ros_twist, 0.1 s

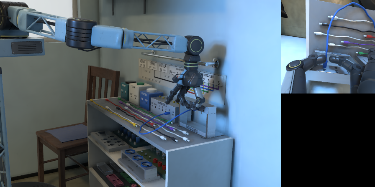R 655 -627 125, 0 -1 -100, -2 100 -1, 6, tips 0 -17 158, 30 121 160, 0 12 159, -30 122 160. Camera -273 -1701 491, 52 83 -21, 85 -53 0

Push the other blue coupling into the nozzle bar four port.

twist: {linear: {x: 0.000, y: 0.000, z: 0.000}, angular: {x: 0.00, y: 0.00, z: 0.00}}
gripper: {position: 0.015}
thumb: {thumb_x: 0.000, thumb_y: 0.000, thumb_z: 0.000}
index: {index_x: 0.000, index_y: 0.000, index_z: 0.000}
middle: {middle_x: 0.000, middle_y: 0.000, middle_z: 0.000}
ring: {ring_x: 0.000, ring_y: 0.000, ring_z: 0.000}
